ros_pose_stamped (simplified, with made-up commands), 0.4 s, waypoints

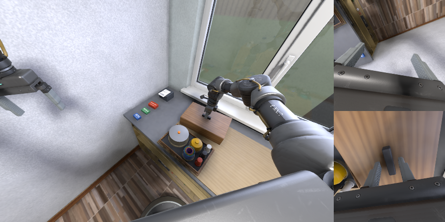R 622 -449 130, 0 1 -100, 67 -75 -1, 41. L 469 330 522, 0 0 -100, 0 100 0, 110. Base. Camera 128 -18 777, 68 -15 -72, -22 -98 0
right_pose: {position: {x: 0.6220, y: -0.4492, z: 0.1296}, orientation: {x: -0.934, y: -0.356, z: 0.001, w: 0.003}}
right_gripper: {position: 0.0405}
left_pose: {position: {x: 0.4687, y: 0.3298, z: 0.5216}, orientation: {x: 0.000, y: -1.000, z: 0.000, w: 0.000}}
left_gripper: {position: 0.1100}
base: {forward: 0.0000, left: 0.0000, turn_left: 0.000}

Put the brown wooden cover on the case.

right_pose: {position: {x: 0.6221, y: -0.4493, z: 0.1166}, orientation: {x: -0.935, y: -0.356, z: 0.000, w: -0.003}}
right_gripper: {position: 0.0005}
left_pose: {position: {x: 0.4692, y: 0.3298, z: 0.5214}, orientation: {x: 0.000, y: -1.000, z: 0.000, w: 0.001}}
